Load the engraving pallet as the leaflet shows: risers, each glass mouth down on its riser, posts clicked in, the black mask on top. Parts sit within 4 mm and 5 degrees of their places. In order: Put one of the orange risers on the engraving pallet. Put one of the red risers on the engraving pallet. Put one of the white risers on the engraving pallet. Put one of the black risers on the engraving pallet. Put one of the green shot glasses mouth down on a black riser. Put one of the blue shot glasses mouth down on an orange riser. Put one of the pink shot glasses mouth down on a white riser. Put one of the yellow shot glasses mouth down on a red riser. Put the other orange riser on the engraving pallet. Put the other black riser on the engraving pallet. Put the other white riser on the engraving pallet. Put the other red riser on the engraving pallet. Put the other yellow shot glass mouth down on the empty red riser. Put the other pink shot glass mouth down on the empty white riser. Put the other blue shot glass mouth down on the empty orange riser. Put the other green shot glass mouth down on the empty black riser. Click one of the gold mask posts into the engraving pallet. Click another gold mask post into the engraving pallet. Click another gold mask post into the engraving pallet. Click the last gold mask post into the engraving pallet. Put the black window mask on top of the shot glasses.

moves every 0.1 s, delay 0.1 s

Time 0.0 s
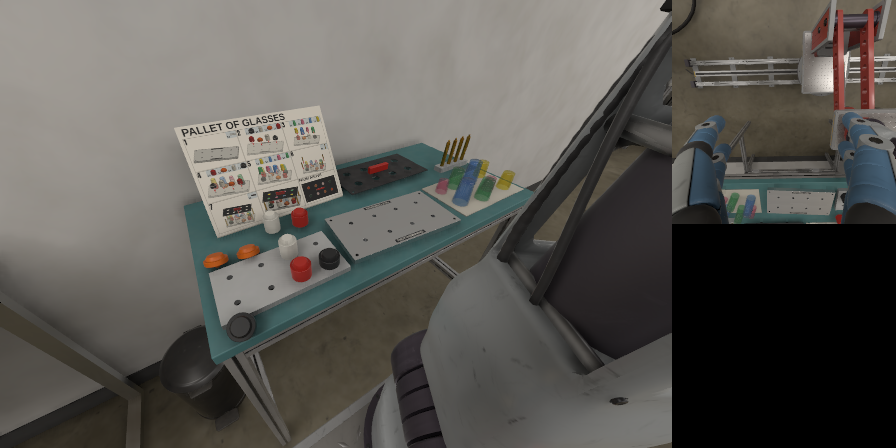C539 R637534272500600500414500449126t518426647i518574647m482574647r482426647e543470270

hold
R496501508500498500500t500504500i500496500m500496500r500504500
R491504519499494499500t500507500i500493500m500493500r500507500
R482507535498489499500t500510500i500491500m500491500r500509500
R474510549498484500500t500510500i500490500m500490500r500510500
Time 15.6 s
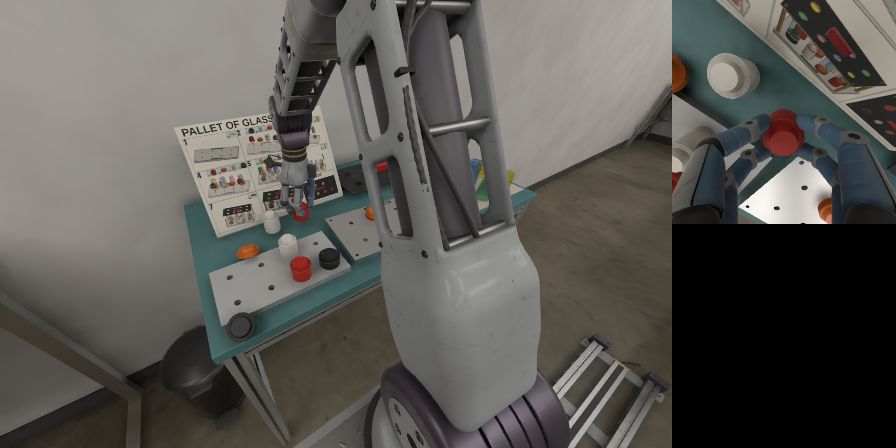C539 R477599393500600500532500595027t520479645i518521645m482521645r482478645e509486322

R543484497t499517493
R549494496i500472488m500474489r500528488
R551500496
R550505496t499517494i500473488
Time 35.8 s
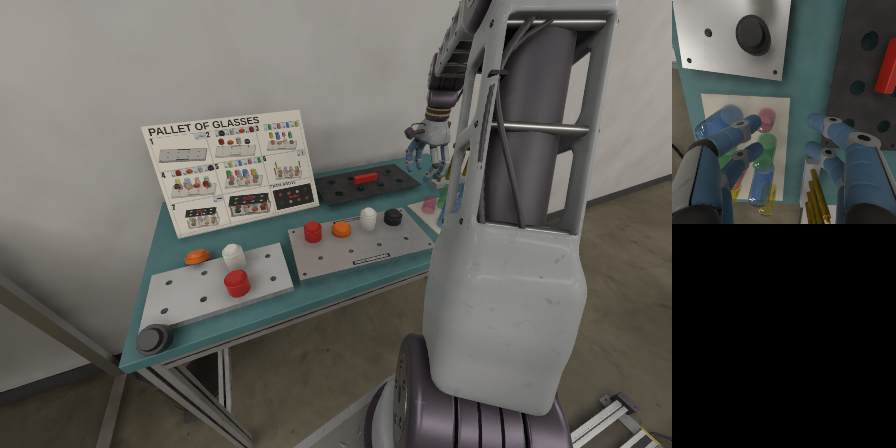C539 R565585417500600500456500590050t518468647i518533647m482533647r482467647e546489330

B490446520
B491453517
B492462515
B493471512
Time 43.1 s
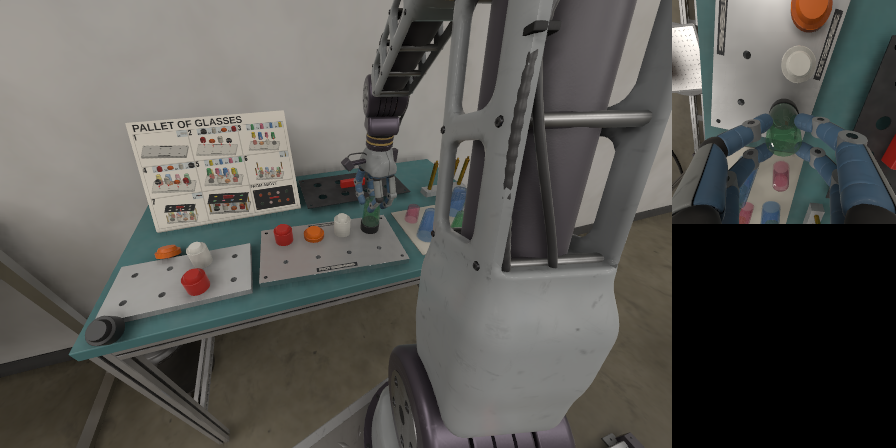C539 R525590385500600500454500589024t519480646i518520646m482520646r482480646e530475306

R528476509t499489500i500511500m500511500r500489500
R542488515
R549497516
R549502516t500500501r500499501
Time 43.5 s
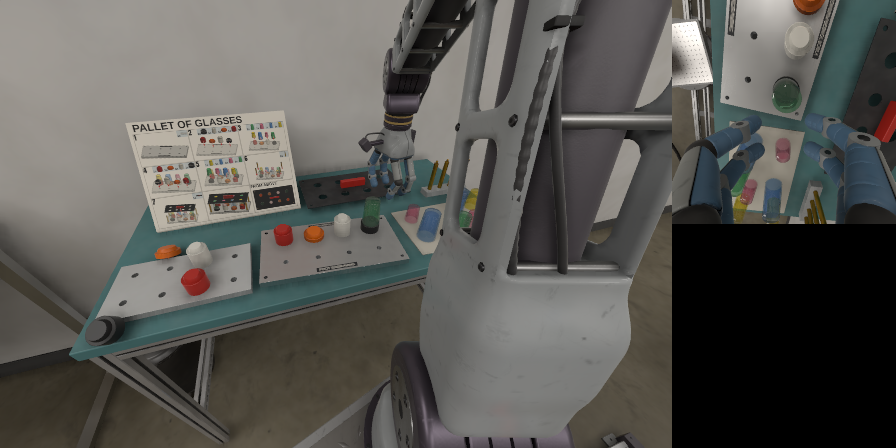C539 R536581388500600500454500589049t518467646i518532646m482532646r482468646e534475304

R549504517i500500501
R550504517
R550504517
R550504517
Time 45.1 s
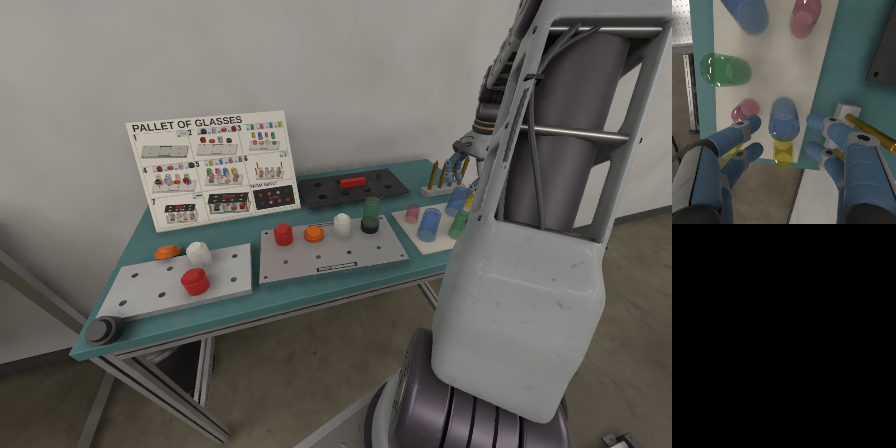C539 R594590408500600500454500589050t518467647i518533647m482533646r482467647e559490328

hold
hold
R500509500t500504500i500496500m500497501r500504500
R499518500t500508500i500492500m500494501r500507500
R499519501t500510500i500490500m500491501r500510500
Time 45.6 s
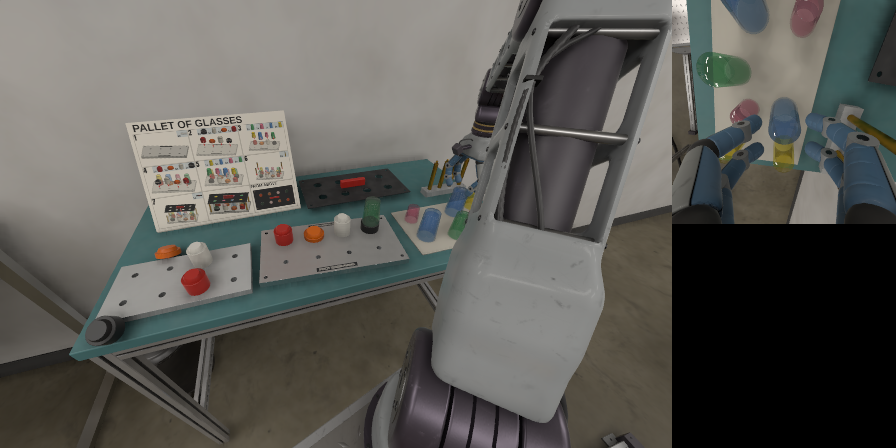C539 R594593408500600500454500589045t518470647i518531647m482532647r482468647e559491329

R500512500t500506500i500494500m500489500r500507500
R500506500t500505500i500494500m500494500r500506500
R500502500t500504499i500494499m500495499r500505499
Rt500514495i500481493m500483493r500518493
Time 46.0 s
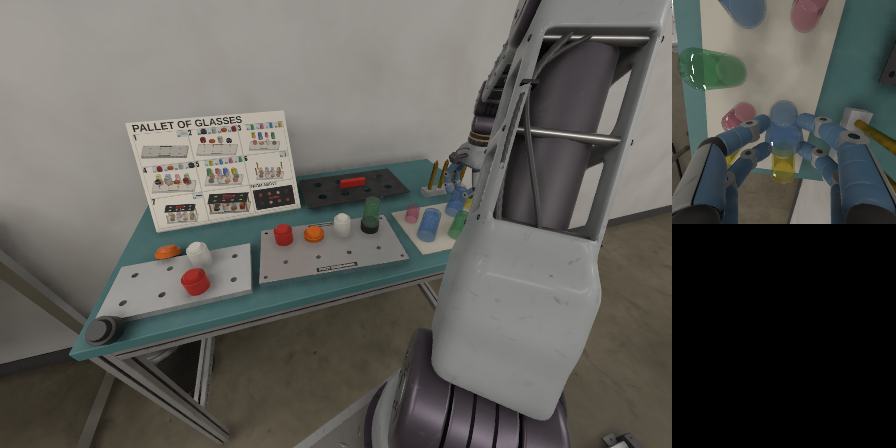C539 R594598408500600500454500589028t518478647i518522647m482522647r482477647e560492330

Rt500521491i500471487m500471487r500528487
R500498500t500517493i500477490m500477490r500522491
R500487500t500511496i500484494m500485495r500514495
R497475501500499500500t500510497i500486495m500487496r500513496
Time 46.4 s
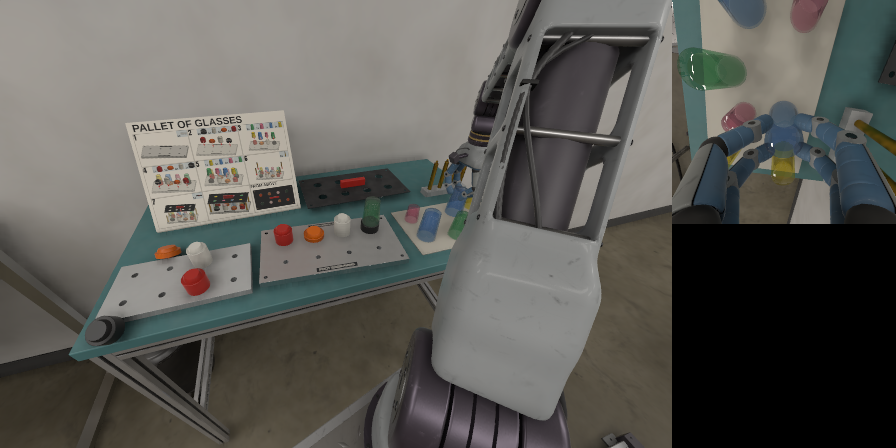C539 R594597408500600500454500589022t519481646i518519646m482519646r482481645e560492330

R484469505500497500500
R469468509500495500500m500486495
R458474511500493500500t500512496i500484494m500485495r500515495
R452482511500491500500m500485494
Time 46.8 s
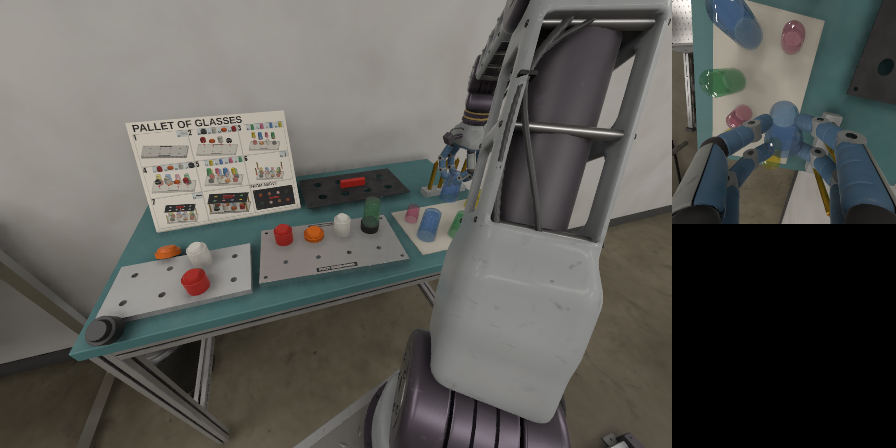C539 R585584411500600500449500586023t519481646i518519646m482519646r482480646e555489327

R449489510499491500500m500485495
R449492507500491501500t499510496i500486495m500487495r500513495
R448494504500490501500i500487496m500488496r500512496
R448495501500490500500t499509497i500488496m500489496
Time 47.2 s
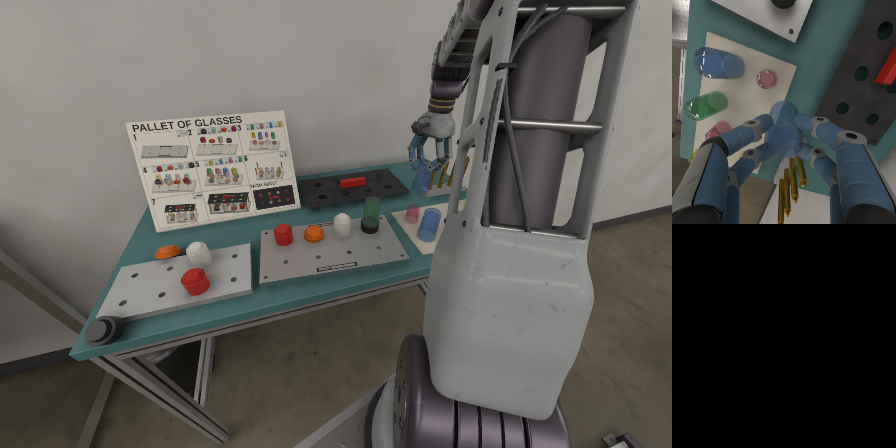C539 R563579414500600500438500578023t519481646i518519646m482519646r482480646e546486327

R447495497500490500500
R448495494500489501500i500487495m500488496
R449495490500489501500
R450495487500490500500
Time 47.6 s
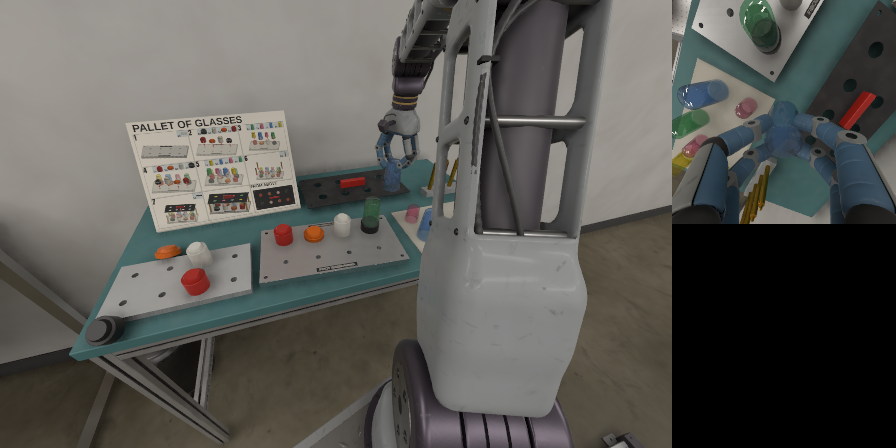C539 R540578413500600500426500567023t518481646i518519646m482519646r482480646e537484324

R450494483500490500500
R451495480500489501500
R453495476500490501500
R455496473499490501500
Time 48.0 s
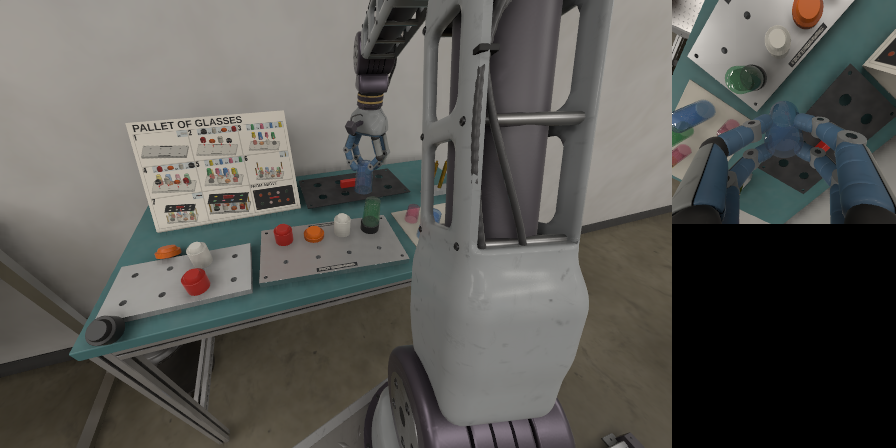C539 R518575405500600500416500555023t518481646i518519646m482519646r482480646e529480317

R457496470499490500500
R459497468500490500500
R460500466500491501500
R463505464500491501500
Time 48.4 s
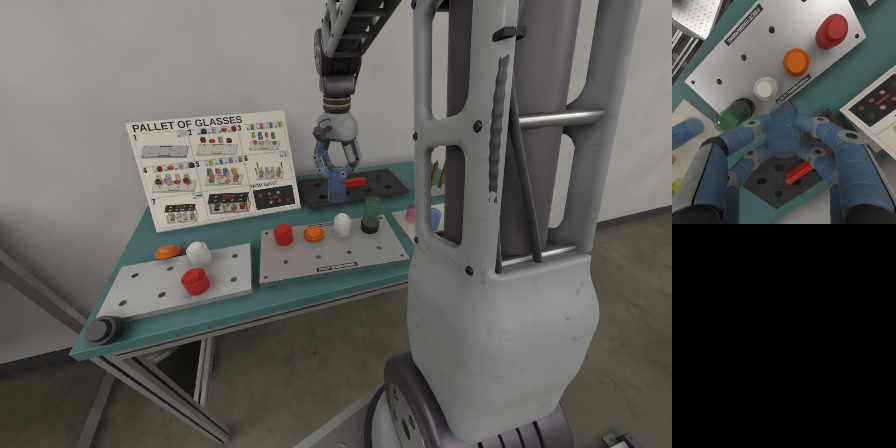C539 R499574391501600500409500542023t518481646i518519646m482519646r482480646e523477308

R467514465500492500500
R472522469499493500500
R483524481499495501500
R494520493
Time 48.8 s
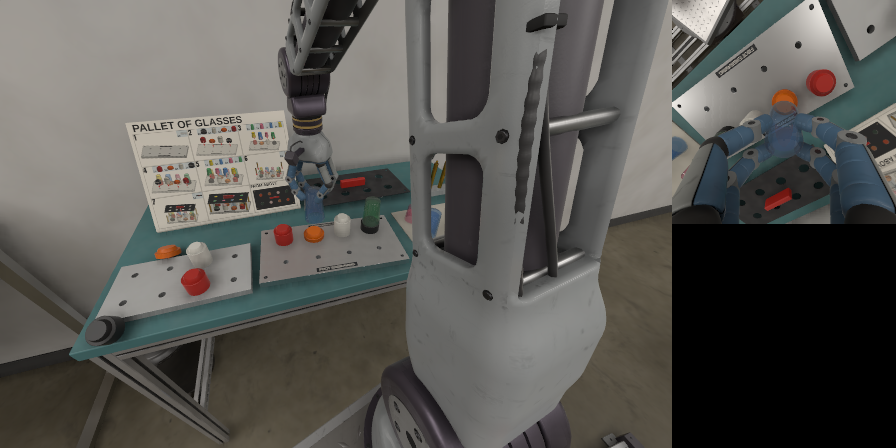C539 R486581377501600500405501531023t518481646i518519646m482519646r482480646e520474301

R499514499
R500508500
hold
R500500500
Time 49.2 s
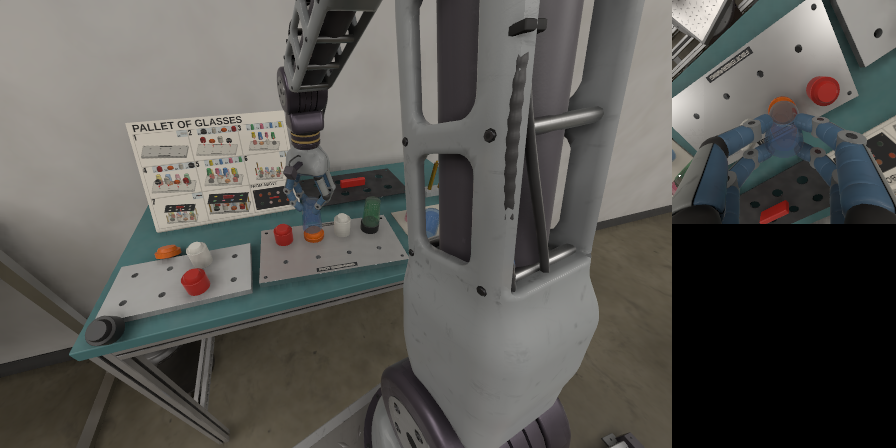C539 R485587376500600500405500530023t518481646i518519646m482519646r482480646e519475302

R500500500
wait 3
R501501499
R502503499
R501505499
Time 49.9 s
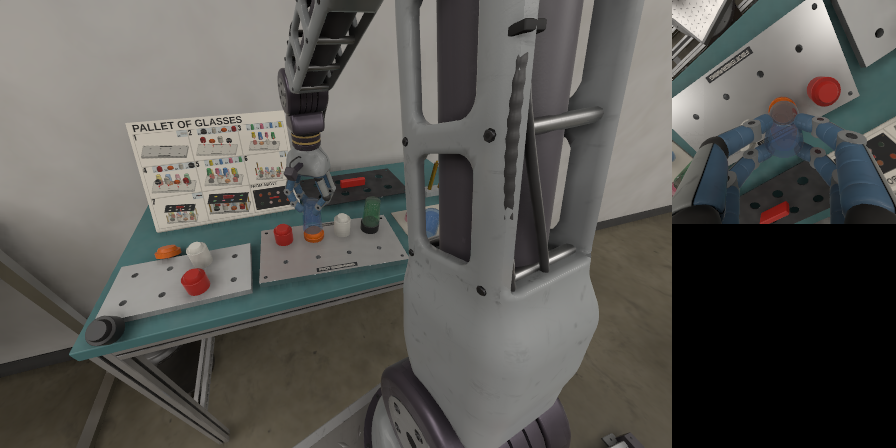C539 R486587376500600500405500530023t518481646i518519646m482519646r482480646e519475302

R500507500
R500509500
R500509500
R500505500
